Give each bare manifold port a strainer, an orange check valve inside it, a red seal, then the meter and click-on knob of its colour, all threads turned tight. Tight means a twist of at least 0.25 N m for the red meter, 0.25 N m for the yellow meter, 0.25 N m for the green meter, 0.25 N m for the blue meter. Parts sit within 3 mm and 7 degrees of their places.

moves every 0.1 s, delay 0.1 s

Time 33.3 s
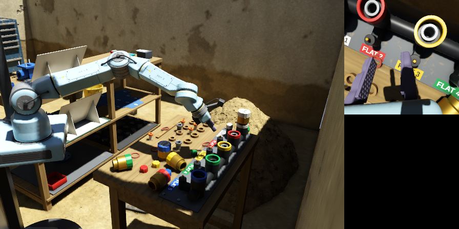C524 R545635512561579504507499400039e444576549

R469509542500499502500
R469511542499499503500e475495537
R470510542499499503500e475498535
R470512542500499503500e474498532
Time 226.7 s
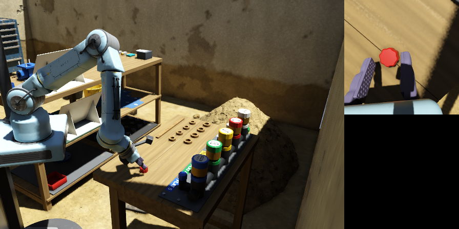C524 R476660475556581520534500406040e437549507

R501502501
R500509502
R500516504
R501515504
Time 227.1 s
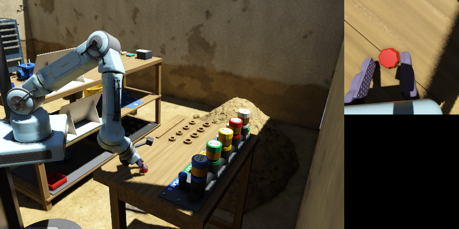C524 R476662476556581520534500406040e438550507

R502510502
R501504502
R499501502
hold
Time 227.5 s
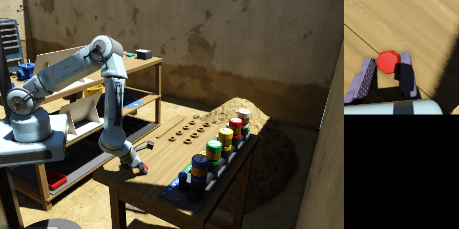C524 R477666477556581520534500406040e440554507

hold
R500500500500500500482
hold
hold
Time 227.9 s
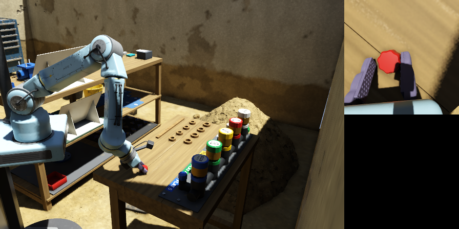C524 R477666477556581520534500406036e440554508

hold
hold
hold
hold
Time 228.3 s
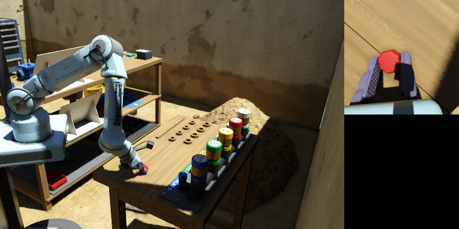C524 R477666477556581520534500406031e440554508

hold
R500488500
R501475501500501501500
R506462505500505501500
R513456512499509502500
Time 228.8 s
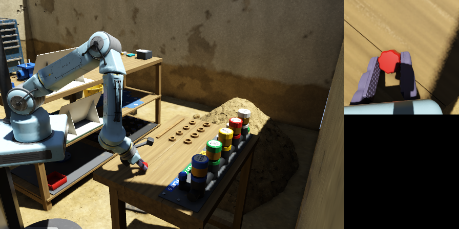C524 R477661477555581520534500406031e437550509

R522458521499512502500
R531467528499513501500
R537477533500512501500
R539484535500512501500e495499530
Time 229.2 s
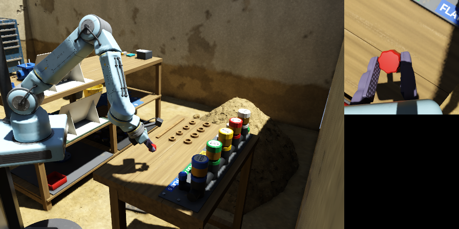C524 R486644485556583510518500402031e428537520

R540489535499512501500
R540493536499512500500
R537496532500511500500
R533499529500510500500
